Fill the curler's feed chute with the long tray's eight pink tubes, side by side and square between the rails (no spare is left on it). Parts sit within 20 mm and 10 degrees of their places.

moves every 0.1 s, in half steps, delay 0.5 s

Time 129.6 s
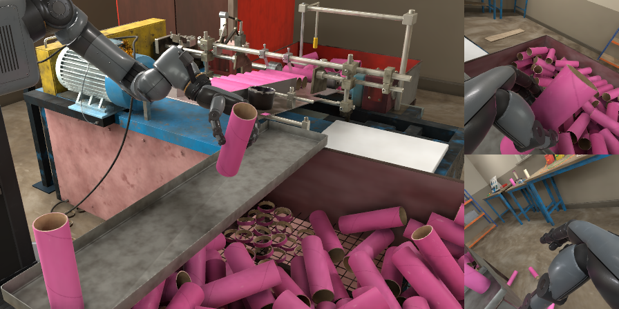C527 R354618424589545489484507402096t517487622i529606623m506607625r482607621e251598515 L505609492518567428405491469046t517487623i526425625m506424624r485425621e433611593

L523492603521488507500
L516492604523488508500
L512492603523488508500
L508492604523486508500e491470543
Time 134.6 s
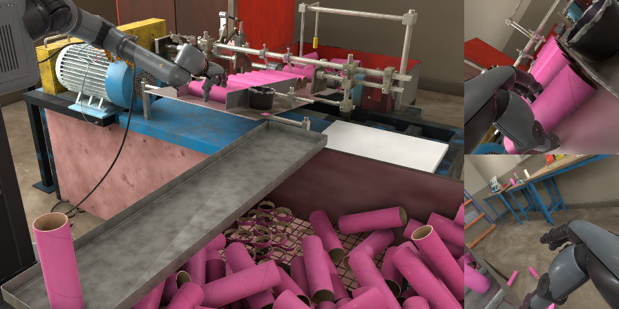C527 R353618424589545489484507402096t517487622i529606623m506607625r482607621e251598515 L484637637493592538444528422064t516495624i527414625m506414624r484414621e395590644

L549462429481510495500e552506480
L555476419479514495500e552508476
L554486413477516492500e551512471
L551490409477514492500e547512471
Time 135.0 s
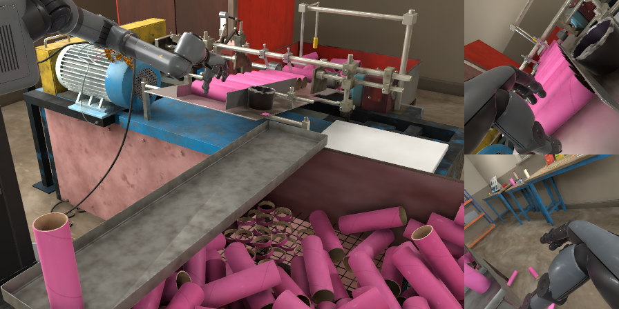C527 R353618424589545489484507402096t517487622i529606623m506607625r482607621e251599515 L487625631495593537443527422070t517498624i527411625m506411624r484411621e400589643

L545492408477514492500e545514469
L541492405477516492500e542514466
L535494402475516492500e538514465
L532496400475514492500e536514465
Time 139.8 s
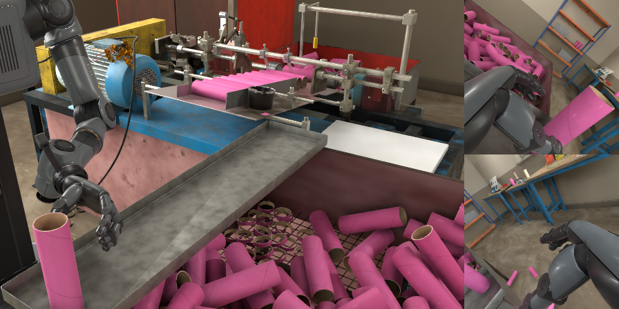C527 R353618424589545489484507402096t517487622i529606623m506607625r482607621e251599515 L434624423492526404400500509074t517499624i528408625m506408624r483408621e408627558

L497510467t500491500i499508500m500509500r501508500e511482471
L499506480t500488500i499511500m500512500r501512500e511486479
L500502490t500488500i499511500m500511500r501511500
L500500498t500497500i500501500m500501500r500505500
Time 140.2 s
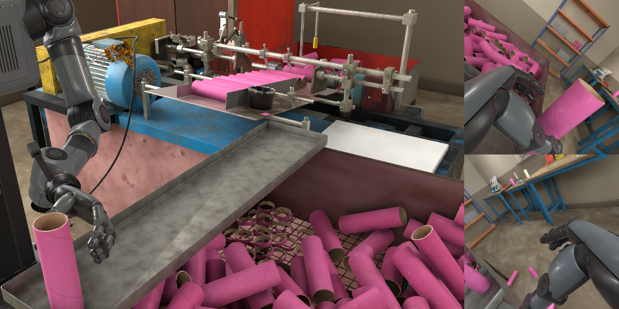C527 R353618424589545489483507402096t517487622i529606623m506607625r482607621e251599515 L432624414491525404400500509074t517499624i528408625m506408624r483408621e406624548

Lt500493500i500503500m500502500r500503500
Lt501488498i500505499m500503499r500503500
L500500500t501484498i499508499m500505499
Lt501485498i499509499m500507499
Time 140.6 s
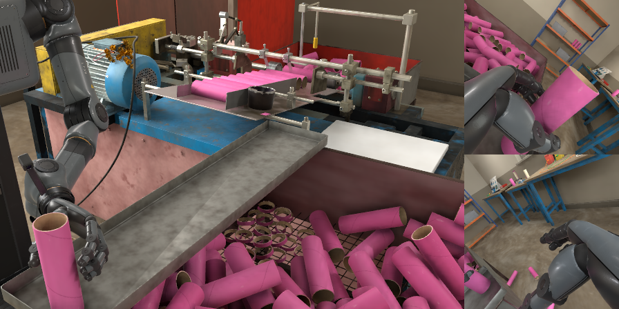C527 R353618424589545489483507402096t517487622i529606623m506607625r482607621e251599515 L432626407491525404400500509055t517489624i527417625m506418624r484418621e407621543

Lt501485498r500503499
Li499509499m500507499
hold
hold
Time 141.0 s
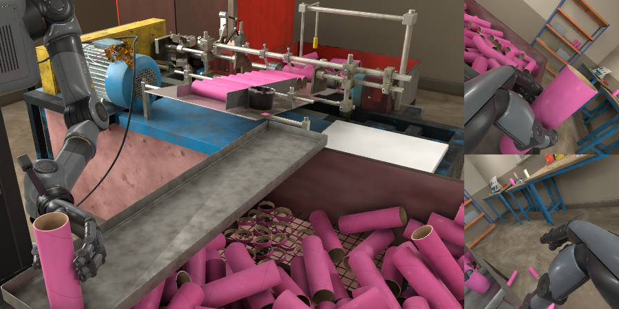C527 R353618424589545489484507402096t517487622i529606623m506607625r482607621e251599515 L432626407491525404400500509047t517484623i527420625m506420624r485421621e407621543

L501482506
L506460513
L519448523504498501500
L535446534506496501500e525500520
L556454545510494504500e534496528
L575466554514492504500e554488533
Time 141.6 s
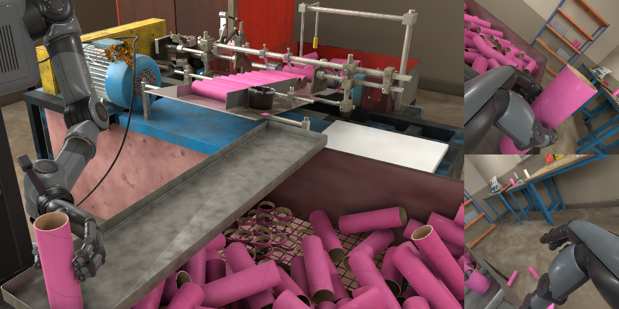C527 R353618424589545489484507402096t517487622i529606623m506607625r482607621e251599515 L432626407491525404400500509046t517484623i526422625m506421624r485422621e407622544

L584476560516490504500e567480539
L586482562516490504500e549486538
L585486566516490504500
L582492571517488505500
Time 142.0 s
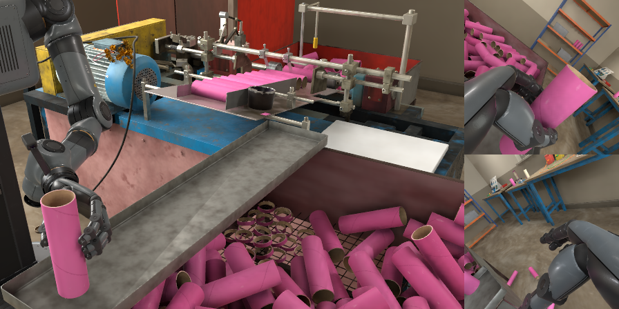C527 R353618424589545489484507402096t517487622i529606623m506607625r482607621e251598515 L437615413493528404400499507046t517484623i526422625m506421624r485422621e412622548

L579494575517488505500
L577494577517488505500e532488541
L575494578517488507500e534484544
L572492582517488507500e530484543
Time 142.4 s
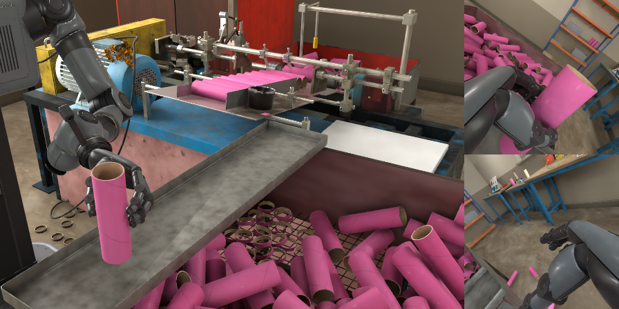C527 R354618424589545489484507402096t517487622i529606623m506607625r482607621e251598515 L455611426498539408400495500046t517484623i526422625m506421624r485422621e423619556

L568494585517488505500e524484544
L563494587519488505500e522484544
L561494588519488505500e520484544
L559494590517488505500e518484543
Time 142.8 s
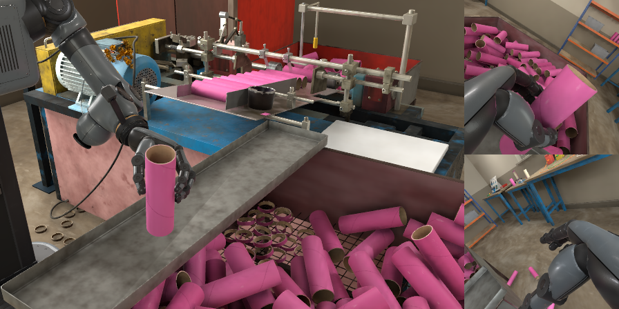C527 R353618424589545489484507402096t517487622i529606623m506607625r482607621e251598515 L473610443504551414401492490046t517484623i526422625m506421624r485422621e429617565

L554494593517488507500e515482545
L550494595519488507500e515480545
L546494598519490505500
L541494599519488505500
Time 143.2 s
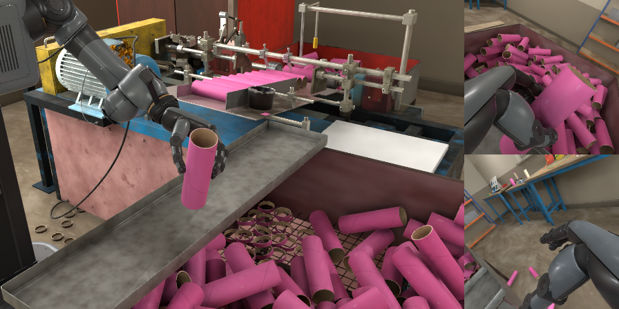C527 R353618424589545489484507402096t517487622i529606623m506607625r482607621e251598515 L490609464510563423403489479046t517484623i526422625m506421624r485422621e434613575

L537494601519488505500
L533494600519488507500e507478548
L529494602521488507500
L526494605521488505500
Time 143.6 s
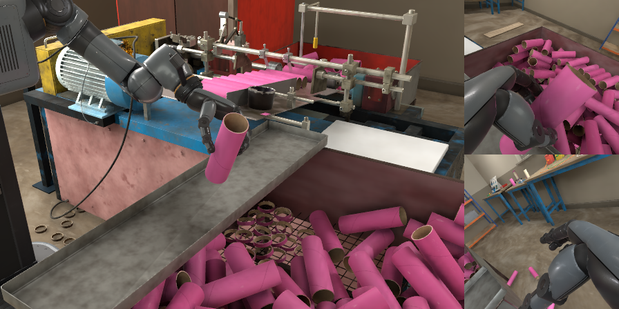C527 R353618424589545489484507402096t517487622i529606623m506607625r482607621e251598515 L500609482513572432405489470046t517484623i526422625m506421624r485422621e437609585

L520494606519486505500e499470557
L516494606519486507500e497466558
L510494605521488507500e492472551
L506496604521488507500t500485497r500502500e488476549
